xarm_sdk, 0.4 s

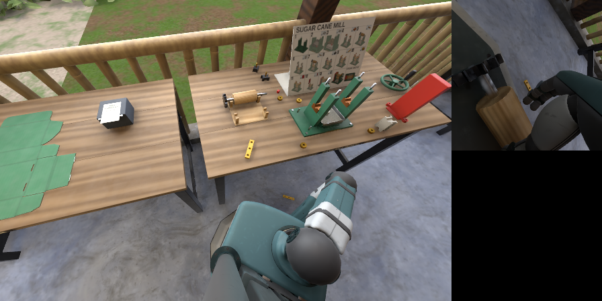R 178 -59 308, -16 -38 -91, 94 22 -26, 68, tips 15 6 125, 21 88 126, 4 89 125. Base. Head 26 61. Camera -1 202 1357, 44 21 -87, 44 -90 0
arm.set_servo_cartesian([178.2, -59.2, 307.8, -164.2, 18.8, 108.4])
arm.set_gripper_position(599)
arm.move_thumb(15.2, 5.9, 124.7)
arm.move_index(20.8, 88.5, 125.8)
arm.move_middle(4.2, 88.6, 125.1)
base.move(0.0, 0.0, 0.0)
head.move(26.0, 60.7)

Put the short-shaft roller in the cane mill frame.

arm.set_servo_cartesian([175.0, -66.5, 289.8, -164.2, 18.8, 104.7])
arm.set_gripper_position(609)
arm.move_thumb(15.4, 5.1, 124.7)
arm.move_index(20.7, 88.8, 125.7)
arm.move_middle(4.1, 89.0, 125.1)
